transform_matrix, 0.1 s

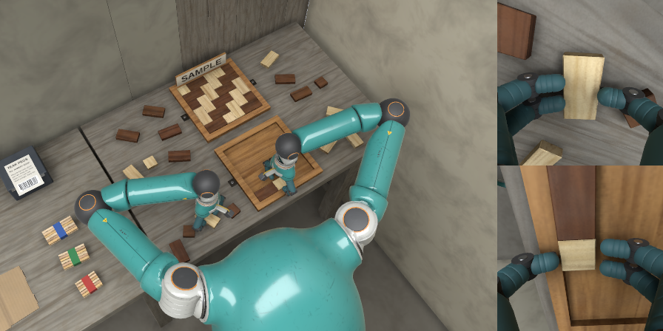R 359 -156 18, 1 0 -100, 98 22 1, 38, tips 0 -28 130, 12 26 131, -12 26 131. L 331 90 9, 0 0 -100, -60 80 0, 29, tips 0 25 129, 12 -21 130, -12 -21 130. Base. Camera -216 254 1423, 42 -22 -88, -37 -93 5
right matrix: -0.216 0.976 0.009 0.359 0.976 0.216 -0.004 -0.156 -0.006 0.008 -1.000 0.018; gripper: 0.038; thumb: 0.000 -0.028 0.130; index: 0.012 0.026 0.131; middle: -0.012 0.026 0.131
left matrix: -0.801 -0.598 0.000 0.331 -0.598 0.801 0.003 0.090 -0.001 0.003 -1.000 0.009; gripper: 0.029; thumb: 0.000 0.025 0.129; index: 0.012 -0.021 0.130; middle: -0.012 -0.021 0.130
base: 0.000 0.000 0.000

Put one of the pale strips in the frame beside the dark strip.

right matrix: -0.229 0.973 0.009 0.359 0.973 0.229 -0.004 -0.158 -0.006 0.008 -1.000 0.023; gripper: 0.044; thumb: 0.000 -0.031 0.130; index: 0.012 0.030 0.131; middle: -0.012 0.030 0.131
left matrix: -0.801 -0.598 -0.001 0.331 -0.598 0.801 0.003 0.090 -0.001 0.003 -1.000 0.017; gripper: 0.014; thumb: 0.000 0.021 0.128; index: 0.012 -0.018 0.129; middle: -0.012 -0.018 0.130
